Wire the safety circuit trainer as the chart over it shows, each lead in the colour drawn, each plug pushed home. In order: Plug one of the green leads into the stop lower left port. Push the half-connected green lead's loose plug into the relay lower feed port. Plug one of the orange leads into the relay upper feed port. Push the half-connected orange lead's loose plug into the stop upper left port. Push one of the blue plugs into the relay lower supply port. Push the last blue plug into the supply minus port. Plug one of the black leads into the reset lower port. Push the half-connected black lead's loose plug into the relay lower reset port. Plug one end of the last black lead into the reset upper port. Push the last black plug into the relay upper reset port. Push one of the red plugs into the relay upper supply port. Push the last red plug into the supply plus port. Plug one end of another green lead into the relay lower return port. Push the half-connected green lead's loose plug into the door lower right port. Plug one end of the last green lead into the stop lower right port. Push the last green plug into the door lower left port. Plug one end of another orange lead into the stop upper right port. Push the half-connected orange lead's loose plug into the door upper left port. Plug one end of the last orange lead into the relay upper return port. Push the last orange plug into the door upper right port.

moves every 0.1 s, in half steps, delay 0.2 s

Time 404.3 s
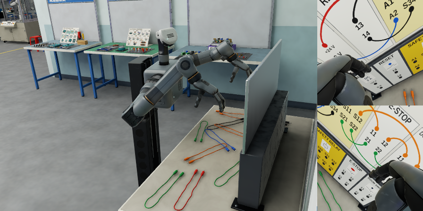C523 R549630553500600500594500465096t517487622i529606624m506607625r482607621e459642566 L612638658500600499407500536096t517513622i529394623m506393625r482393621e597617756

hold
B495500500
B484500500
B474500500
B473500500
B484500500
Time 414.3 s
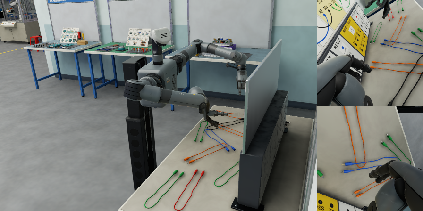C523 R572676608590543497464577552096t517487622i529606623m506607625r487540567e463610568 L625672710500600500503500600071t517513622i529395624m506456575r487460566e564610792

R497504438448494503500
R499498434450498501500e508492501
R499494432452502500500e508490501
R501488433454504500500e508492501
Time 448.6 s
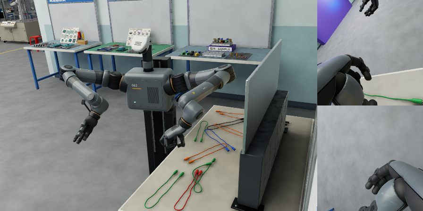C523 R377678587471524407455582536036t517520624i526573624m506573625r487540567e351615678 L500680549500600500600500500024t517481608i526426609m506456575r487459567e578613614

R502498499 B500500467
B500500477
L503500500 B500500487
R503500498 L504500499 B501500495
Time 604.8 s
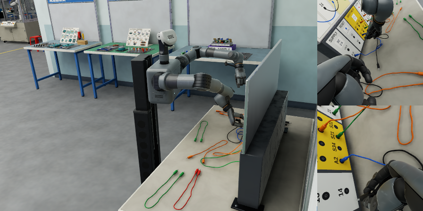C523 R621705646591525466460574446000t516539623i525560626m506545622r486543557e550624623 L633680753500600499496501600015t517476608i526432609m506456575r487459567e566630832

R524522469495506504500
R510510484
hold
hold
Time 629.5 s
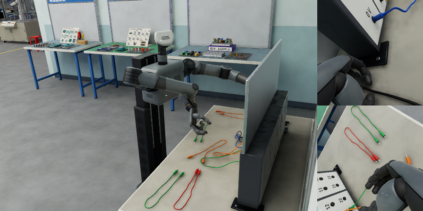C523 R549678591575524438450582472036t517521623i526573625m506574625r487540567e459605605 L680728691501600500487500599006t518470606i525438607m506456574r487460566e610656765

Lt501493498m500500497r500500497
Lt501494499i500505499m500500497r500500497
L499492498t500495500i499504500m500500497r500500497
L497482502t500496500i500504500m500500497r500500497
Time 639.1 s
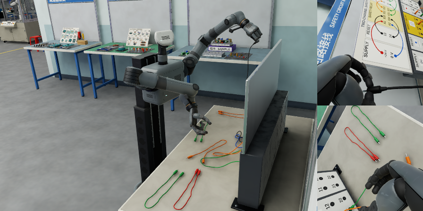C523 R549678591575524438450582472036t517521623i526573625m506574625r487540567e459605605 L652590716560579487494520598000t516466607i525444608m506455563r486457556e579604806

L500388497496498482500
L496390495498500481500
L491406495499500483500
L493432498500498487500
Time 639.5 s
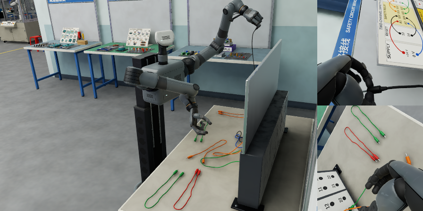C523 R550678591574524438450582472036t517521623i526573625m506574625r487540567e459605605 L653566717570570485497524597000t517466607i525445609m506455563r486457556e599613790

L497464500
hold
hold
hold
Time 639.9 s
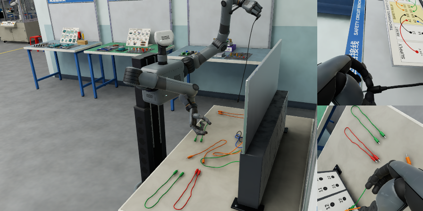C523 R549678591575524438450582472036t517521623i526573625m506574625r487540567e459605605 L652553716575565485498525597000t517466607i525445609m506455563r486457556e603607779

hold
L489500486
L479502471
L468506454
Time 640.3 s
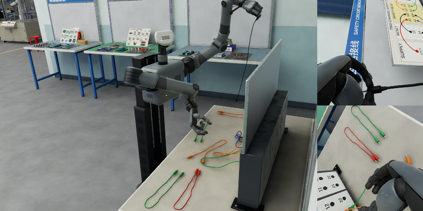C523 R549678591575524438450582472036t517521623i526573625m506574625r487540567e459605605 L652554716575565485498525597000t517466607i525445609m506455563r486457556e603608779

L458510441e503498488
L453510435
L452508436
L453508438499502498500
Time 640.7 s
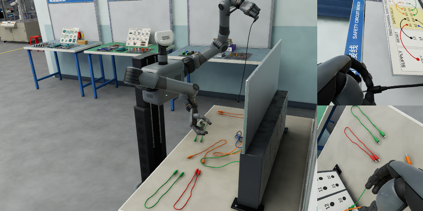C523 R550678591575524438450582472036t517521623i526573625m506574625r487540567e459605605 L645555706575565485498524597000t517466607i525445609m506455563r486457556e604607776

L456510438
L456510438
L457514440
L466532451501500504500
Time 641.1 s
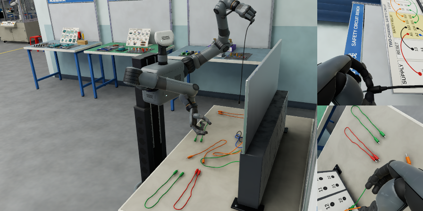C523 R549678591575524438450582472036t517521623i526573625m506574625r487540567e459605605 L635557692575564485499525597000t517466607i525445609m506455563r486457556e605606770

L475554466502500509500
L485578478503502513500
L488592482504504518500e505532529
L478596466505506519500
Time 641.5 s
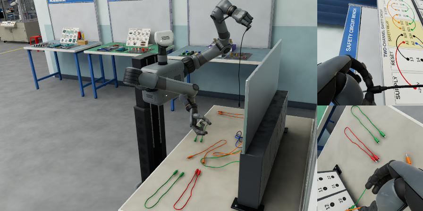C523 R549678591575524438450582472036t517521623i526573625m506574625r487540567e459605605 L628566682573567485498524597000t517466607i525445609m506455563r486457556e607608765

L465590449505510519500t503492497i499509494
L456590435505512519500
L454592432505512519500
L456592435505512519500
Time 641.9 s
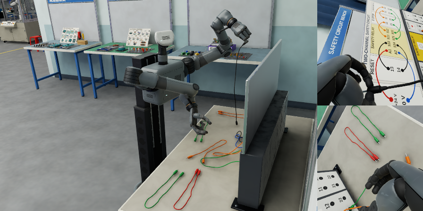C523 R550678592575524438450582472036t517521623i526573625m506574625r487540567e459605605 L623584676564576485499521598000t517466607i525445609m506455563r486457556e609614768

L460594440505514522500
L466602448503516523500
L472612458501516524500e508552507
L478624466498518527500e503558520
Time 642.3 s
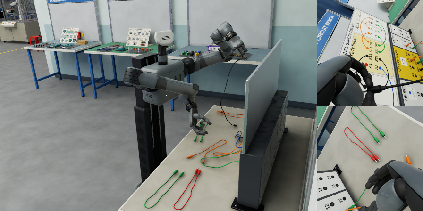C523 R549678591575524438450582472036t517521623i526573625m506574625r487540567e459605605 L612607660548586482506517598000t517467607i525445608m506455563r486457556e612621762

R501500504 L483632472496522531500
R511502524502496499500 L486636476496522531500
R524508550503492498500 L487638474496522531500
R538512577505488493500 L487636474496522531500
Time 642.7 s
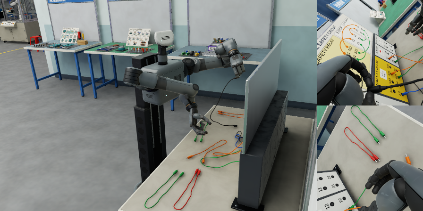C523 R550678592575524438450582472036t517521623i526573625m506574625r487540567e459605605 L607634653527593476517520596000t517467607i525445608m506455563r486457556e613634765

R549514597507484492500e577494500 L487638474496522531500
R553516606505482493500e591494505 L486638473496522531500
R553516609505482493500e597502510 L487636474496520531500
R552516607508482494500e592508513 L486628476497520528500
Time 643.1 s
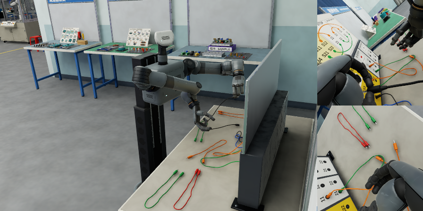C523 R559680609581523447457585470036t517521623i526573625m506574625r487540567e470605604 L603664647501596472527527592000t517467607i525445608m506455563r486457556e611650767

R552516607508480494500e592512519 L486616476497518525500
R552516607507480492500e591516525 L489578483498512517500
R551516603507482492500e588520530 L495540494499506508500
R556520583505486493500e578524530 L497512500
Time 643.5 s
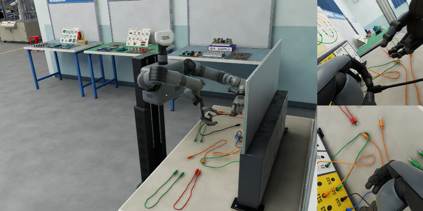C523 R571684632589521459465588468036t517521623i526573625m506574625r487540567e491606607 L600690641477593471533535588000t517467607i525445608m506455563r486457556e607665763

R559524558503488495500
R554524523 L500500500
R542520498
R523512490
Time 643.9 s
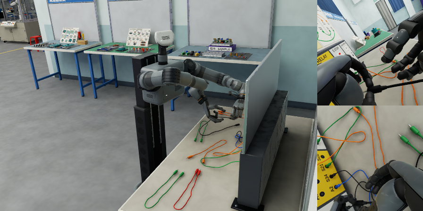C523 R583688648593518468472591468036t517521623i526573625m506574625r487540567e508611614 L599693641475592471534536587000t517467607i525445608m506455563r486457556e606668762

hold
hold
hold
hold
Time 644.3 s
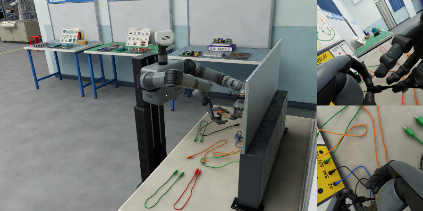C523 R588691647593518468472591468036t517521623i526573625m506574625r487540567e511614615 L599693641475593471534536587000t517467607i525445608m506455563r486457556e606668762

hold
R513506494498502497500t500505500i499494500m500495500
R527510492495504494500
R531514491494506492500i499494500m500495500
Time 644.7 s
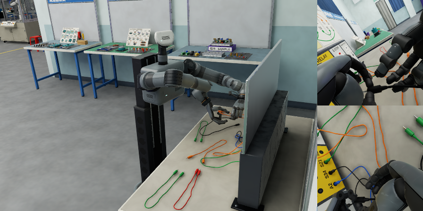C523 R588691647593517468472591468036t517521623i526573625m506573625r487540567e511614615 L599693641475593471534536587000t517467607i525445608m506455563r486457556e606668762

R529514492494508492500t500501500i500498499m500499500
R519508495t500503499i500497499m500498499r500500499
R506502498498502497500t500501500i500499500m500498500r500500499
R499500498499500498500t500502500i500499500m500499500 L497498500
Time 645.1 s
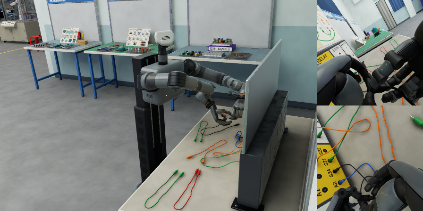C523 R594693645592511463475590465026t517525623i525566624m506568625r487540567e516618617 L599693641475593471534536587000t517467607i525445608m506455563r486457556e606668762

Rt500507499i500497499m500497499r500500498
Rt500501500i500501500m500499500r500500501
Rt500502500i500499500m500499500r500500501
Ri500499501m500498501
